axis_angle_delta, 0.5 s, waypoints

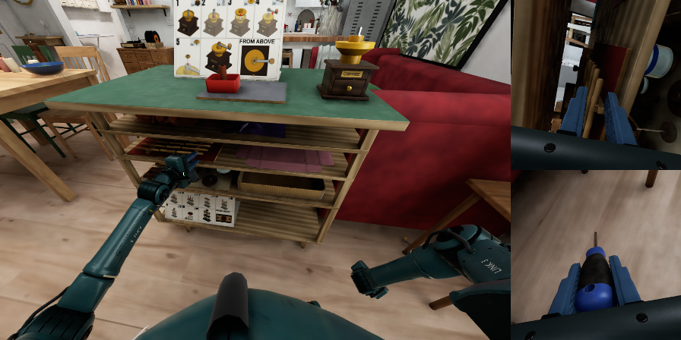R 310 -503 235, 23 -63 -74, -94 -34 -1, 33. L 657 164 628, 93 -35 -13, -13 2 -99, 22. Base. Head -6 40. Camera 114 -9 1008, 76 -8 -64, -11 -99 0

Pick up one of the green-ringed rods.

right position: 0.0 0.0 0.0; gripper: 0.0
left position: 2.9 -0.9 -0.2
base: 0.0 0.0 0.0
head: -0.2 0.0
